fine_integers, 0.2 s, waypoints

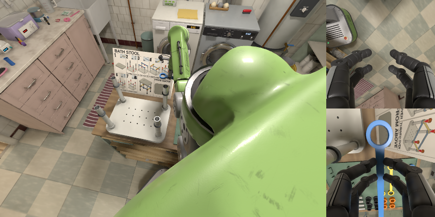R 422 -513 224, 4 -2 -100, 51 -86 3, 9, tips 19 -13 145, 18 12 145, -18 12 145, -18 -14 145. L 162 584 149, 0 0 -100, 26 97 0, 34, tips 18 25 146, 18 -25 146, -18 -25 147, -18 25 147. Base. Head -47 59. Camera 78 -50 806, 35 -38 -86, -73 -68 0
42158,-51338,22391,30023,8272,474,900,1891,-1310,14494,1842,1190,14530,-1842,1156,14541,-1842,-1353,14519,16193,58369,14931,-4059,-31102,-57,3424,1823,2508,14649,1842,-2515,14642,-1842,-2504,14652,-1842,2500,14652,0,0,0,-8231,10248

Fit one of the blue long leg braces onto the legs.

45723,-46500,24923,30114,8319,424,0,1877,1611,12746,1842,-2814,11753,-1842,-2927,11665,-1842,2698,11754,16169,58374,14934,-4059,-31109,-56,3463,1823,2530,14655,1842,-2548,14650,-1842,-2466,14659,-1842,2461,14658,0,-13,3,-8213,10251
